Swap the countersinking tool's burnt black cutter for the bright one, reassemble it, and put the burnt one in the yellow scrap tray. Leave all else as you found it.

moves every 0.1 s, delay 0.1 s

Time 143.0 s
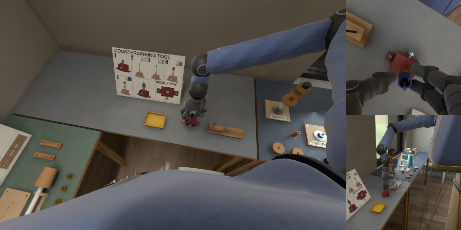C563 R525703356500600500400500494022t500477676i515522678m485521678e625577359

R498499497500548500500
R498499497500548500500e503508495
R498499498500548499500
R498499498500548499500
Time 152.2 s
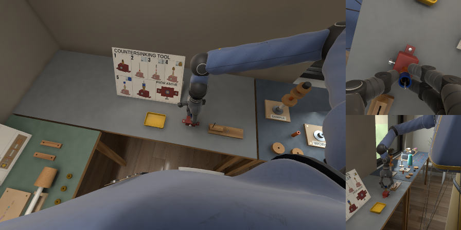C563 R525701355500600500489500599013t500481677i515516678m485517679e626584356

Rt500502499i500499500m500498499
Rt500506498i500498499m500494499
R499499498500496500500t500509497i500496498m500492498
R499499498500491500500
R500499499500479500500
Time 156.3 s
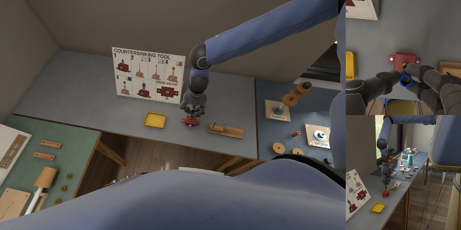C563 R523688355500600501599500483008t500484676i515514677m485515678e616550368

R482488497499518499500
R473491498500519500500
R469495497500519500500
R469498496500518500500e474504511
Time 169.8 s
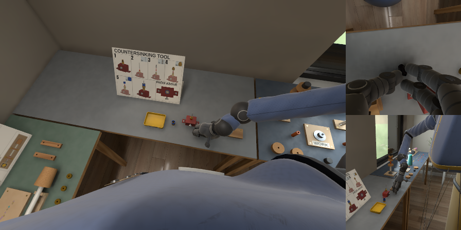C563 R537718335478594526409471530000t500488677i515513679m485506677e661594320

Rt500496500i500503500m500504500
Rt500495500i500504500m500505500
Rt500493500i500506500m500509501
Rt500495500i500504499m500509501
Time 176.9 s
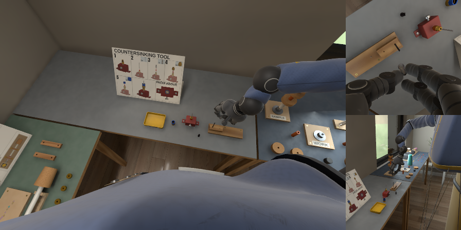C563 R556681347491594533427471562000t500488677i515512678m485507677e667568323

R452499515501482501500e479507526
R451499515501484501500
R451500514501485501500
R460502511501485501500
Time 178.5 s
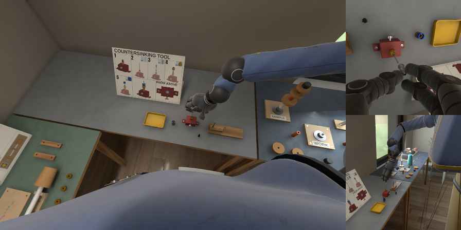C563 R526685357476593528408469524000t500488677i515512678m485507677e651574340

R499505498
R499505498500500499500
R499504499
R499504499
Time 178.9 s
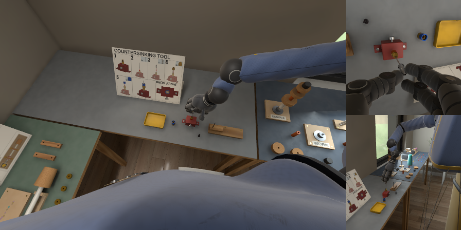C563 R525687357478594527408471525000t500488677i515512678m485507677e650576341

R499505499
R499504499
R498504499
R498505499
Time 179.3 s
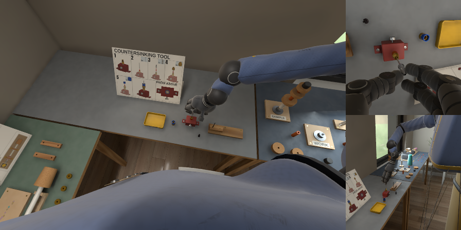C563 R526690357478594527408471525000t500488677i515512678m485507677e650577340

R499505498
R499504499
R499504499
R499504499
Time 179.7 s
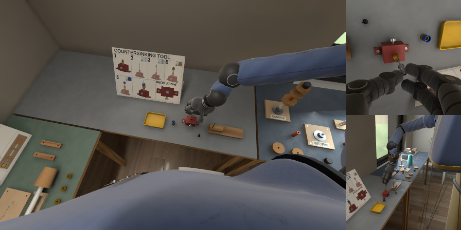C563 R525692357478594527408471525000t500488677i515512678m485507677e650579340

R499504499
R499504499
R499505498
R499505498
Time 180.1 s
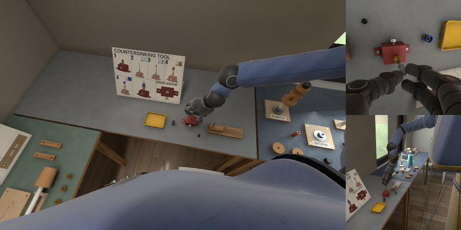C563 R525695357478594527408471525000t500488677i515512678m485507677e650581339

R499504499
R499504500
R499504499
R499504499e501500498
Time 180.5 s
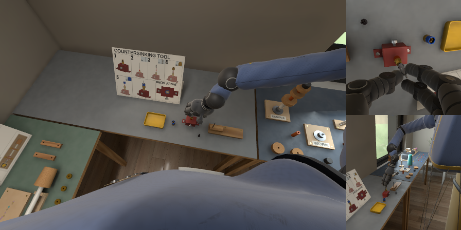C563 R525697357478594527408471525000t500488677i515512678m485507677e650582338

R499504499
R499503499
hold
R499498499
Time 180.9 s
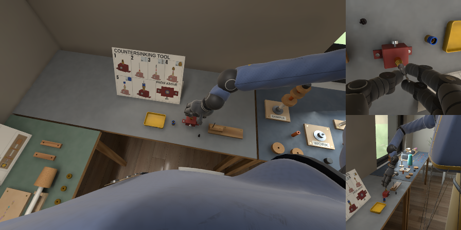C563 R526699357478594527408471524000t500489677i515512678m485507677e650583339

hold
hold
hold
hold
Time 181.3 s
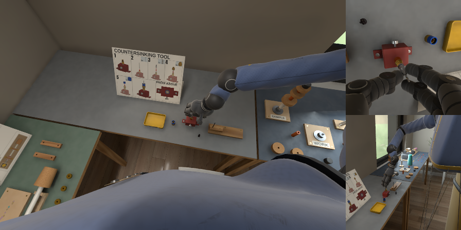C563 R525699357478594527408471525000t500489677i515512678m485507677e650582339

hold
Rt500502499i500497499
Rt500501500i500499500
Rt500499500i500501500m500502500
Rt500497500i500503500m500503500
Rt500496500i500504500m500505500
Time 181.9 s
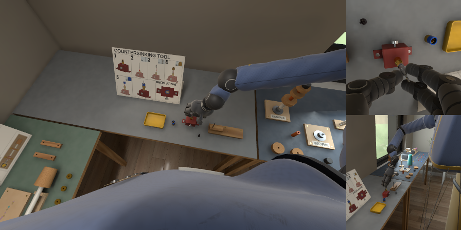C563 R525699357478594527408471525001t500488677i515514679m485508677e650582339

Rt500492500i500507500m500508501
Rt500492500m500509501
Rt500495500i500503499m500507501
Rm500505501
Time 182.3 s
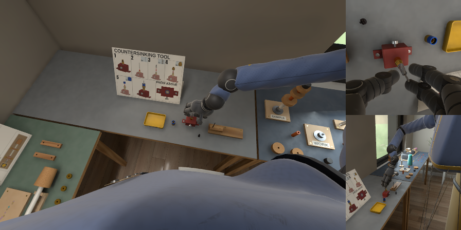C563 R525699357478594527408471525016t500479677i515520679m485516678e650582339

hold
R499495498
R499488498
R499479499500499499500
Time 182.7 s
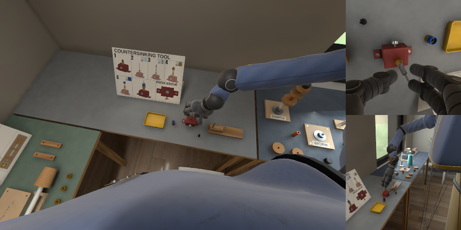C563 R525698357478594527408471525019t500479677i515520678m485520678e650582339

R498472500500496498500
R496471500499492497500t500495500i500505500m500505500
R492477499499487496500
R486485498498484495500e483484519
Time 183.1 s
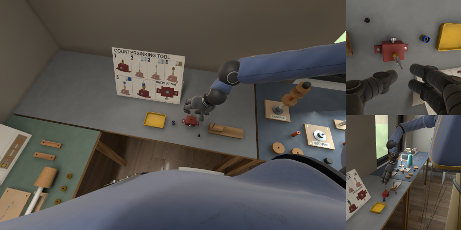C563 R525687357478594525405473517023t500476677i515522678m485522678e648575343

R480490497498483494500i500501500
R474492497498482494500
R469495496499482494500
R470497496499482494500
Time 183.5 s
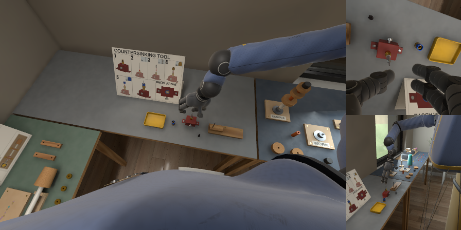C563 R516684356480596517402481492028t500474677i515525678m485525678e635571355

R475501495498482494500
R481504496498482494500e472497518
R483507497498483495500e473499515
R485509497499483495500e474501513
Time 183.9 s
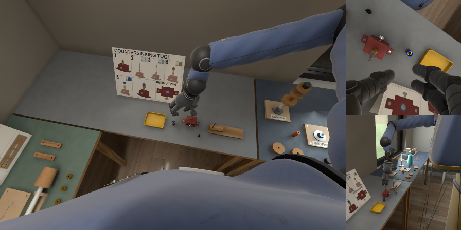C563 R507685354484598510406488467028t500474677i515525678m485525678e621571363

R486513498499482494500
R487515498499482494500
R489519498498482495500
R491522498498483495500
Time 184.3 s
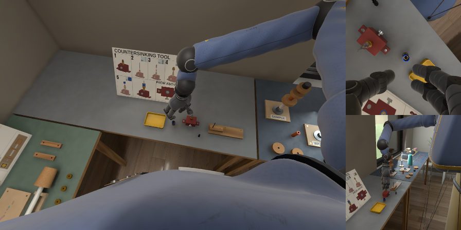C563 R501691353490599505418494444028t500474677i515525678m485525678e609573369

R492525499499483494500
R494527499499483494500
R495527499499484495500e479511505
R497523499500487497500e485508503
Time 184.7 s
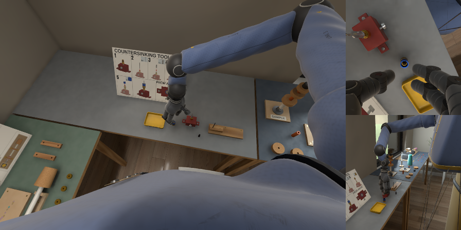C563 R499703353497600500434499425028t500474677i515525678m485525678e598578371

R498518499500492498500
R499511499500496499500
R500504499
hold
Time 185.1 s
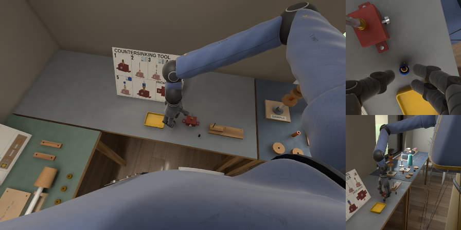C563 R499710353500600500443500418028t500474677i515525678m485525678e595580372

R499499498
hold
hold
hold
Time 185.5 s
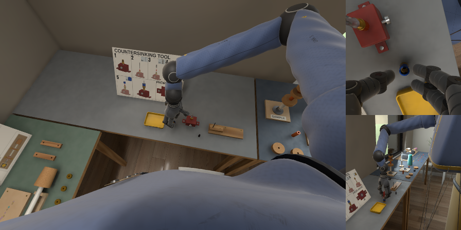C563 R499710353500600500443500418028t500474677i515525678m485525678e595581372

R499504499t500502499i500499500m500498499
R500510499t500505498i500497499m500496498
R500515499t500502500i500499500m500498500
R500516500t500504499i500498499m500497499
R500514500t500506498i500496499m500495499
